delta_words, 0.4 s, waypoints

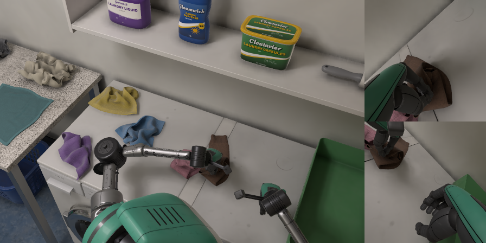R 272 1091 652, 0 100 0, 25 0 97, 26, tips 15 26 124, 21 67 125, 4 67 125, -12 68 121, -28 70 109. L 123 1168 850, 1 100 0, -50 1 -87, 0, tips 14 -41 123, 21 -45 124, 8 -50 126, -12 -47 122, -28 -49 110. Base. Camera 2066, 0 72 69, 100 0 0

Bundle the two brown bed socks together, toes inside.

R right 1 tipaway 0 close 1t500500500i500501500m500500500r500500500l500500500 L left 1 down 3 near 2 tipaway 0t507466481i497517490m497512493r500500500l500500500 B500500500
